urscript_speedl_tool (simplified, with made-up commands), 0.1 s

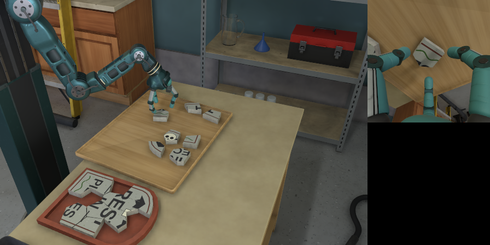R -110 820 1259, 0 100 -1, -100 0 3, 73, tips 0 -45 153, 39 22 152, -38 22 153. Base. Camera 899, -1 59 81, 100 2 0

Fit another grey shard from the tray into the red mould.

speedl(in_tool([-0.025, 0.002, 0.036, 0.01, 0.00, -0.16]), a=5)
rq_move(129)
set_thumb([0.000, 0.000, 0.000])
set_index([0.000, 0.000, 0.000])
set_middle([0.000, 0.000, 0.000])
set_base([0.000, 0.000, 0.00])
